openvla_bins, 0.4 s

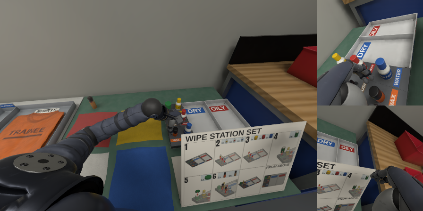R 403 91 242, 0 72 69, 41 -63 66, 96, tips 15 -12 123, 21 106 124, 4 106 125, -13 107 122, -28 104 102. L 84 113 574, 16 80 58, -63 54 -56, 50, tips 15 -15 125, 24 -79 125, 7 -80 125, -10 -40 66, -21 -39 60. Base. Head 24 44. Camera 566, 0 -72 -69

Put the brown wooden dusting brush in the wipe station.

128 128 128 128 128 128 255 128 128 128 128 128 128 128 128 128 128 128 128 128 128 128 100 98 117 129 123 126 139 128 128 128 128 128 128 128 128 128 128 128 128 128 128 128 128 128 128 128 128
